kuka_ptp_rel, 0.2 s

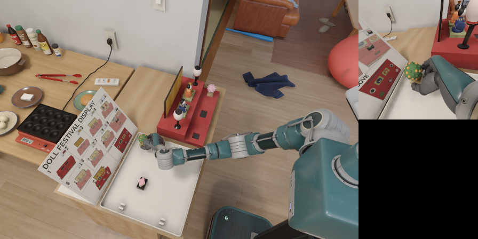R joints 29 10 -36 69 -32 -77 142, 671 -171 36, 71 0 -70, 0 -100 0, 16, tips 15 25 124, 15 68 125, 6 43 70, -10 40 62, -21 39 56. Torso joints 718. Base. Camera 379 319 1004, 15 -57 -81, -95 -31 5

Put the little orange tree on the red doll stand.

PTP_REL {A1 -2.24, A2 2.59, A3 0.15, A4 8.58, A5 1.32, A6 -4.56, A7 -2.68}
GRIP(1.2)
SET_middle({middle_x 0.0, middle_y 0.0, middle_z -1.9})
SET_ring({ring_x 0.1, ring_y -0.1, ring_z -2.6})
